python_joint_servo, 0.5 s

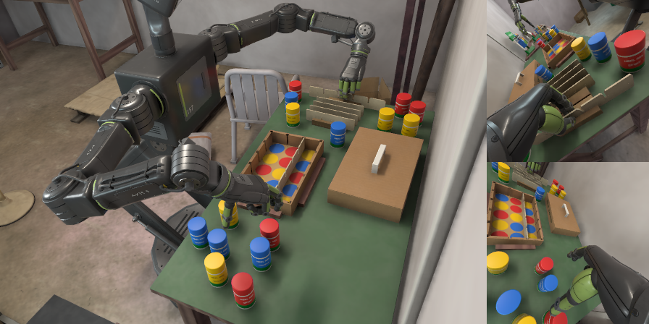R joints 93 77 -73 96 111 -77 -29, 451 -361 182, 0 0 -100, 65 76 0, 96, tips 15 -12 123, 24 105 124, 6 106 125, -10 40 67, -22 39 60. L joints 92 63 -101 65 136 -87 -98, 468 391 43, -1 -6 -100, 10 99 -6, 2, tips 15 -36 125, 24 -52 125, 7 -52 126, -10 -40 66, -21 -39 60. Torso joints 309. Base. Camera 750 -857 821, -39 65 -65, 89 44 -10
right.servo_j([1.629, 1.349, -1.279, 1.684, 1.936, -1.346, -0.501])
right.gripper.move(0.096)
right.move_thumb(0.015, -0.012, 0.123)
right.move_index(0.024, 0.105, 0.124)
right.move_middle(0.006, 0.106, 0.125)
right.move_ring(-0.010, 0.040, 0.067)
right.move_little(-0.022, 0.039, 0.060)
left.servo_j([1.611, 1.097, -1.765, 1.127, 2.365, -1.515, -1.717])
left.gripper.move(0.002)
left.move_thumb(0.015, -0.036, 0.125)
left.move_index(0.024, -0.052, 0.125)
left.move_middle(0.007, -0.052, 0.126)
left.move_ring(-0.010, -0.040, 0.066)
left.move_little(-0.021, -0.039, 0.060)
torso.move(0.309)
base.move(0.000, 0.000, 0.000)

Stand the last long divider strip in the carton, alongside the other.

right.move_index(0.023, 0.106, 0.124)
right.move_little(-0.021, 0.039, 0.060)
left.servo_j([1.657, 1.101, -1.738, 1.130, 2.352, -1.568, -1.670])
left.gripper.move(0.000)
left.move_thumb(0.017, -0.058, 0.117)
left.move_index(0.021, -0.044, 0.121)
left.move_middle(0.005, -0.042, 0.120)
left.move_ring(-0.010, -0.040, 0.061)
left.move_little(-0.020, -0.039, 0.055)
